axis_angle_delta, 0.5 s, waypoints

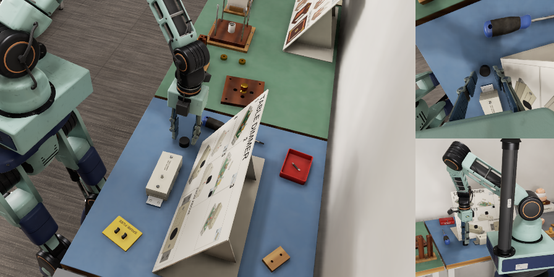R 363 225 893, -2 -1 -100, 99 17 -3, 46. Base. Camera 710 -442 1750, -25 61 -76, 89 46 7

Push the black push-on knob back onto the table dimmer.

position: 0.0 0.0 -1.7; rotation: 0.88 -0.41 -0.23 0.1
base: 0.0 0.0 0.0
